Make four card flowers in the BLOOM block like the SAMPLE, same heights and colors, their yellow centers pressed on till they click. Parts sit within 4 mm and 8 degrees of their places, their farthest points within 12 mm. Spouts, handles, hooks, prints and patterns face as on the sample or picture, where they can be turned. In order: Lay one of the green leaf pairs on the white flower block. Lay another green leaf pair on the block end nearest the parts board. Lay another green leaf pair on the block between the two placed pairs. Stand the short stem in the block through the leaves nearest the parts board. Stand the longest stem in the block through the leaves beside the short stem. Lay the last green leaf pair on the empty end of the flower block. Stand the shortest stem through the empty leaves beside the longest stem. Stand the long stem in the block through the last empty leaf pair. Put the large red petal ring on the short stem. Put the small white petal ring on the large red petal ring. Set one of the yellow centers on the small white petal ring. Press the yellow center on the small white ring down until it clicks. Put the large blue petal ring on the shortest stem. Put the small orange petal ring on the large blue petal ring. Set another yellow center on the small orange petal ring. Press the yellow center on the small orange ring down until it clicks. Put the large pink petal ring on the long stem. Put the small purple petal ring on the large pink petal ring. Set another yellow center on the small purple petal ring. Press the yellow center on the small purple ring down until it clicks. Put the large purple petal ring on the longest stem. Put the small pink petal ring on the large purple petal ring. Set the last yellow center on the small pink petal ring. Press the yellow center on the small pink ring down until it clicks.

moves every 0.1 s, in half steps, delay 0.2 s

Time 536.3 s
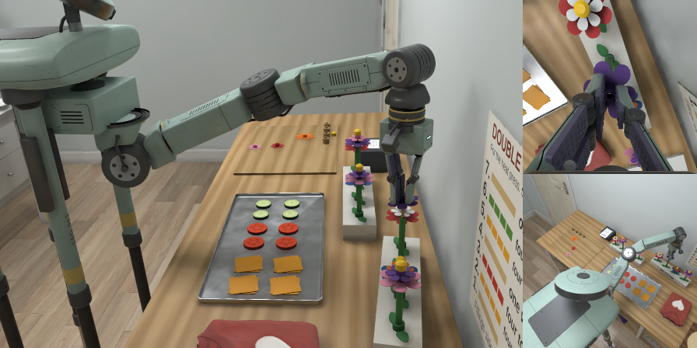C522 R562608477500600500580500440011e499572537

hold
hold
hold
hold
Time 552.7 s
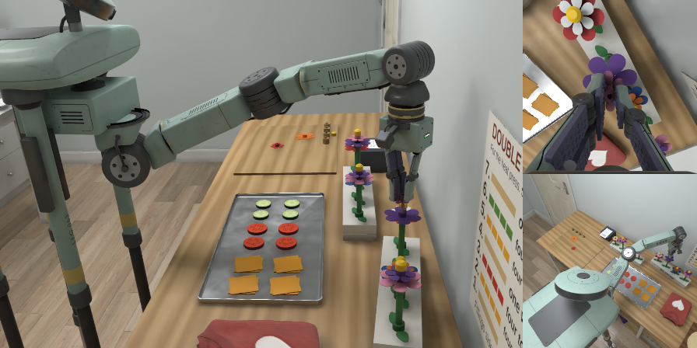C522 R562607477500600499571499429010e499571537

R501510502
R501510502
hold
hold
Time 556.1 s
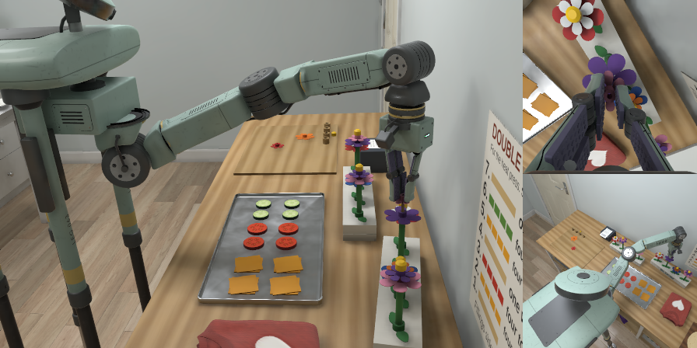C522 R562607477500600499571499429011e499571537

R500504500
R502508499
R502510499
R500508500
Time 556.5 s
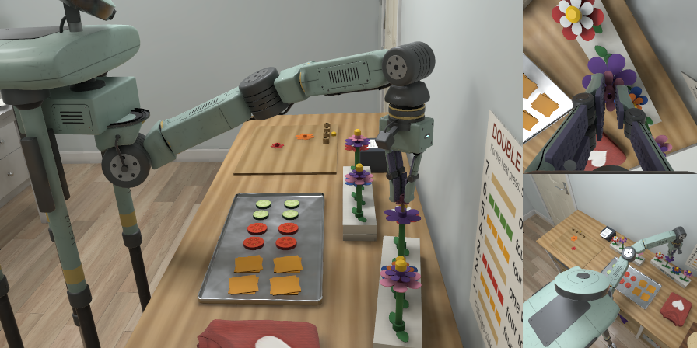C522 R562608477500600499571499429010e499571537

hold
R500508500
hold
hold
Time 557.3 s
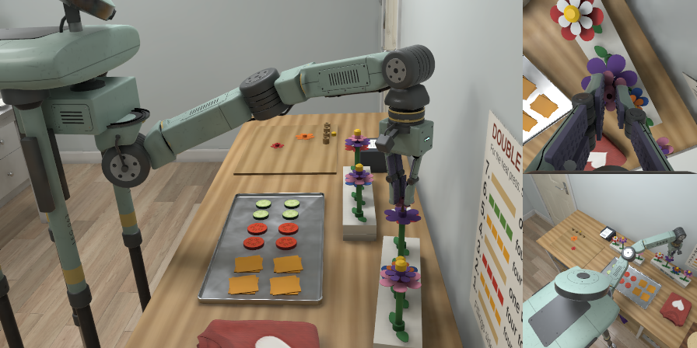C522 R562609477500600499571499429011e499571538

hold
R500502500
hold
hold
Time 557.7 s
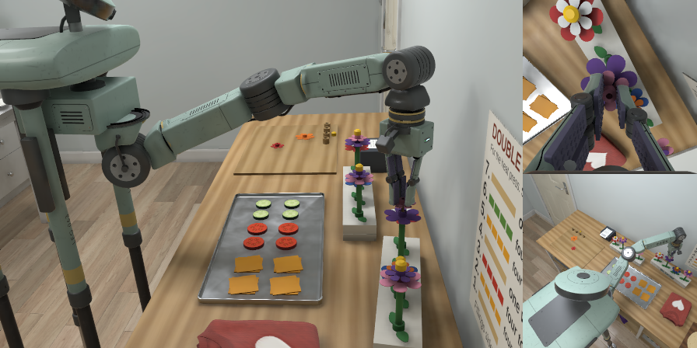C522 R562609477500600499571499429013e499571538

hold
R500506500
R500510500
R500512500
R500510500
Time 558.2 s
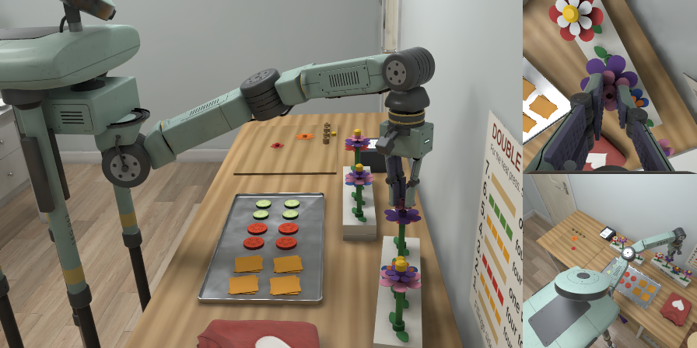C522 R562610477500600499571499429014e500572538

R500510500
R500508500
hold
R500502500500500500513
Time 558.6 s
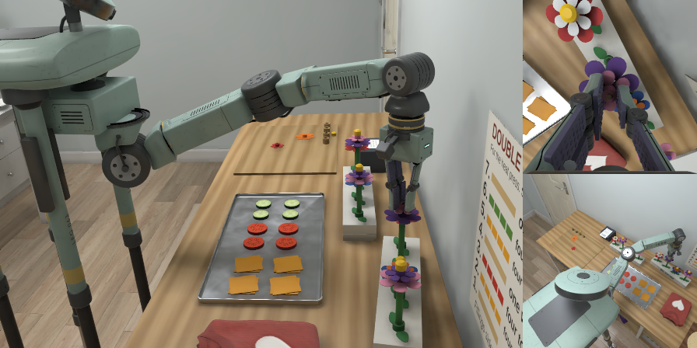C522 R562612477500600499571499429014e500573539

hold
hold
hold
hold
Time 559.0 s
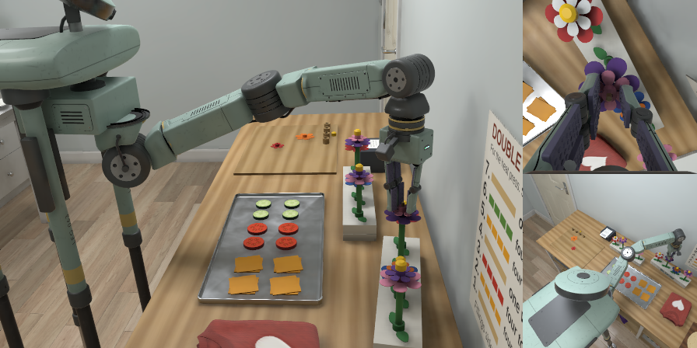C522 R562613477500600499571499429025e500573539

hold
R500500500500500500485
hold
hold
hold
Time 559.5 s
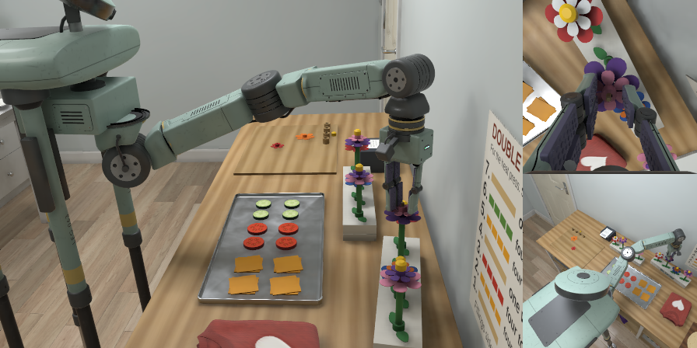C522 R562613477500600499571499429026e500573539

hold
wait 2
R500502500
R500502500500504500500
R500502500500512500500
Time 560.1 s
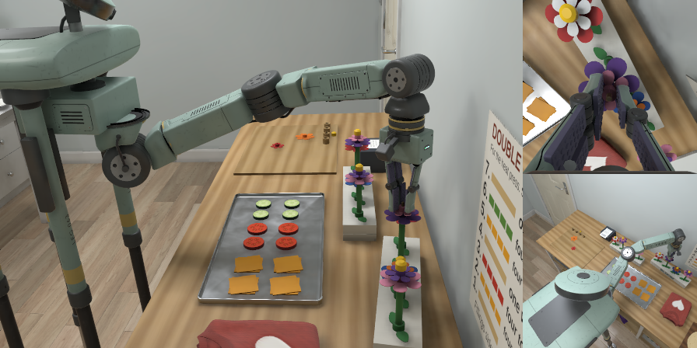C522 R562613477500600499571499429014e500573539

R500502500500518500500
R500502500500522500500
R500502500500520500500
hold
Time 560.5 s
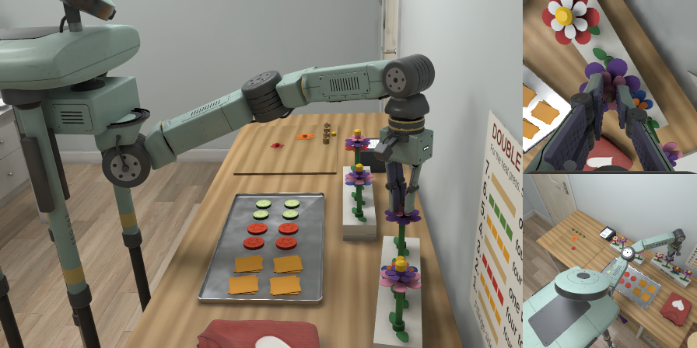C522 R562613477500600499564499423013e500573539

R500500500500502500497
R500498500500500500496
R500496500500498500508
R500496500500488500500
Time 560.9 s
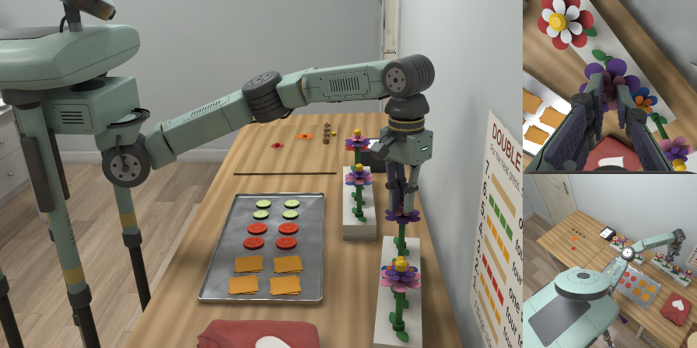C522 R562613477500600499558499419013e500573539

R500498500500484500500
R500500500500488500500
R500502500
hold
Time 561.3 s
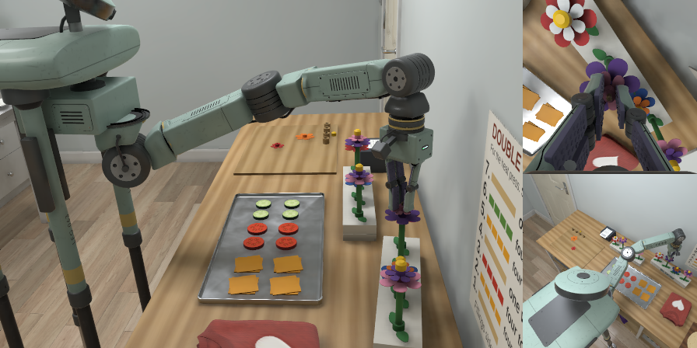C522 R562612477500600499563499423012e500573539

R500502500500500500514
hold
hold
hold
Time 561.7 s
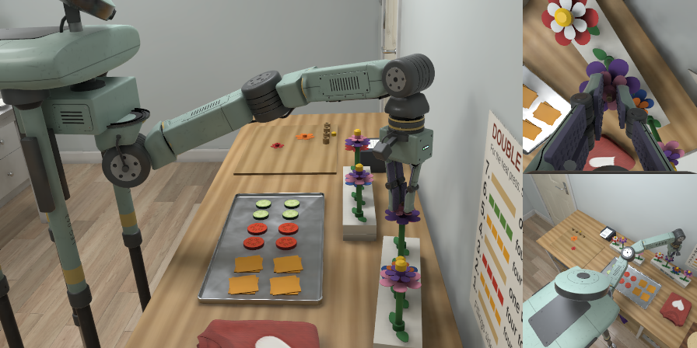C522 R562613477500600499565499424016e500573539

hold
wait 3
R500500500500500500485
hold
hold
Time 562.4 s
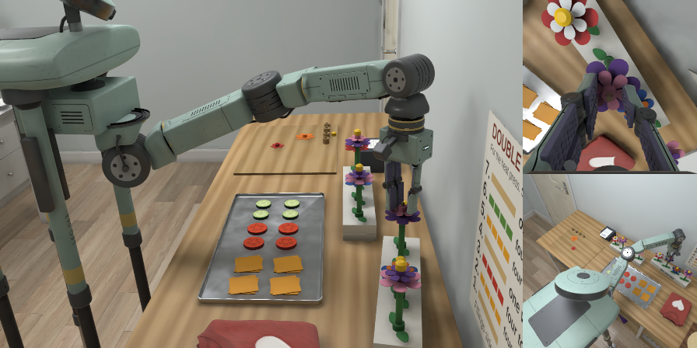C522 R562613477500600499565499424027e500573539

hold
hold
hold
hold
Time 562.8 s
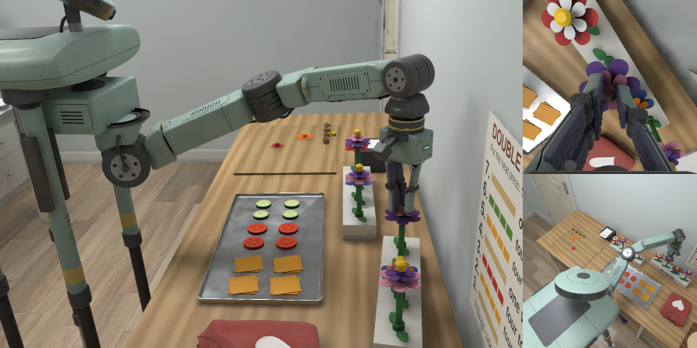C522 R562613477500600499565499424014e500573539

R500498500
R500496500500504500500
R500498500500514500500
R500500500500522500500
R500500500500526500500
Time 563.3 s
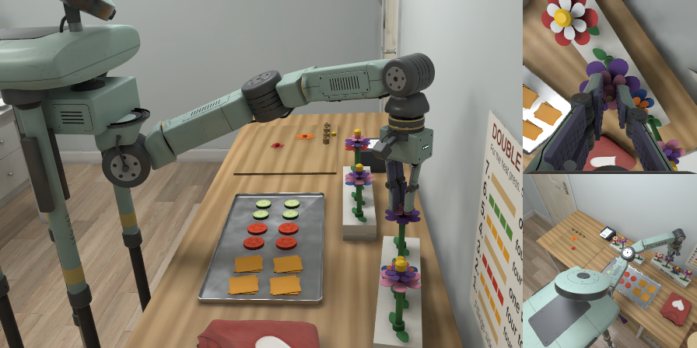C522 R562612477500600499562499421013e500573539

R500500500500524500500
R500502500
hold
hold
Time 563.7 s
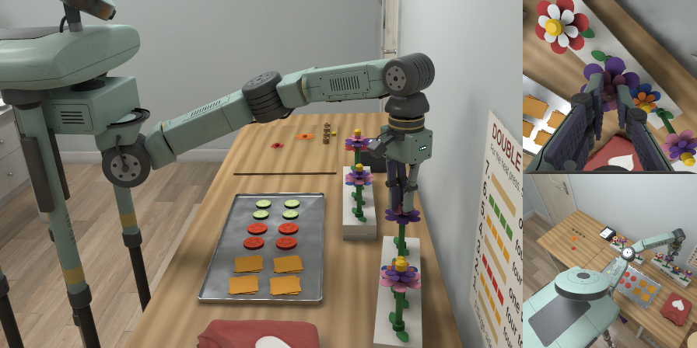C522 R562612477500600499549499413013e500574539

R501500502502500499514
hold
hold
hold
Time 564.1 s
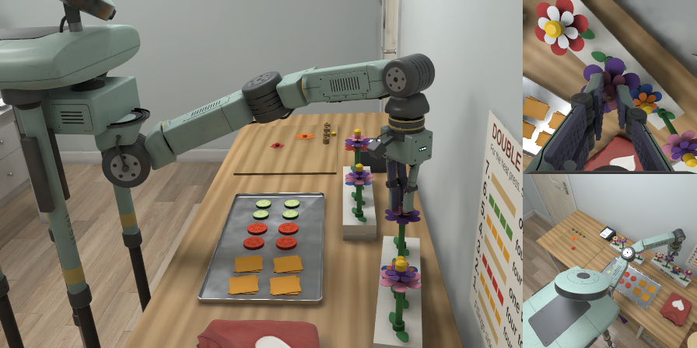C522 R562613477500600500549500413017e500573539

hold
hold
hold
hold
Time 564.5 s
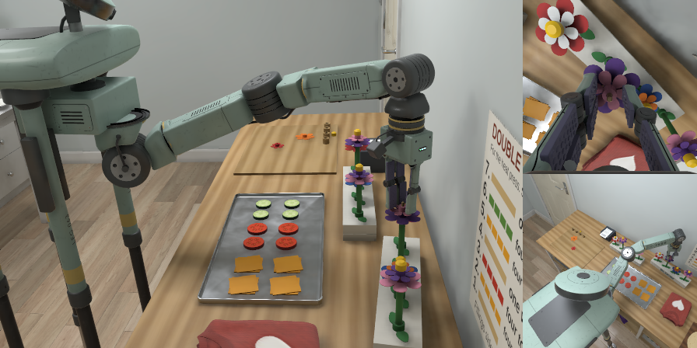C522 R562613477500600500549500413027e500573539

R494476506500504500500
R483454514500508500497
R465452528500520500500e485466540
R450468538501530502500
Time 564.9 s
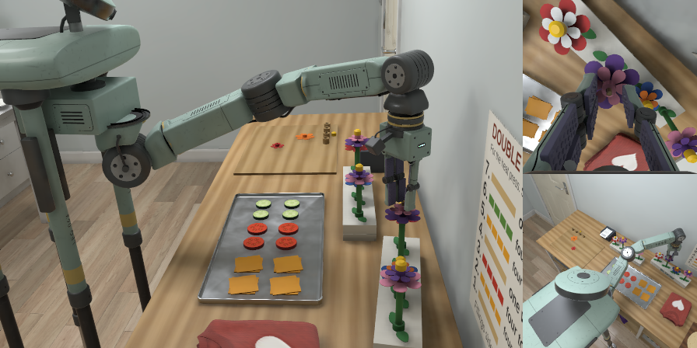C522 R561608478501600500547500412025e499571540

R453482539501530502500
R461492533498522501500
R477498520499512503500
hold
